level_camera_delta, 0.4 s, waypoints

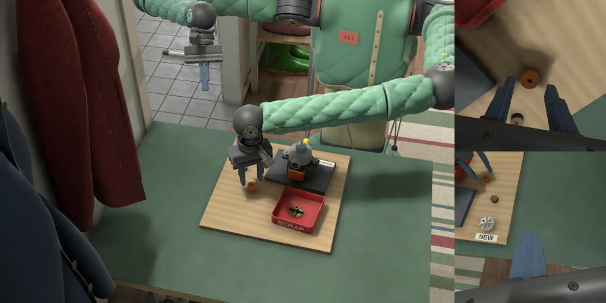R -115 1050 1381, 1 74 -67, -100 0 -2, 0. L 12 1175 1119, 0 100 0, -96 0 -30, 39. Base. Camera 2052, -3 69 72, 100 5 0

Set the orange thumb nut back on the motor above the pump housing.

R500500500 L500528500500500500500 B500500500
